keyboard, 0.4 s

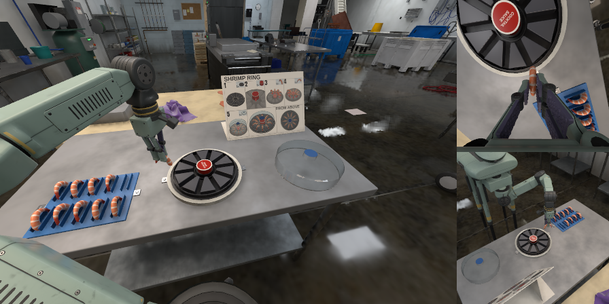R -220 341 409, 0 100 0, -24 0 -97, 12. Base. Camera 1313, 0 63 78, 100 0 0

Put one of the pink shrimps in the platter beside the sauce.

> d37 f2 w7 q16 x5
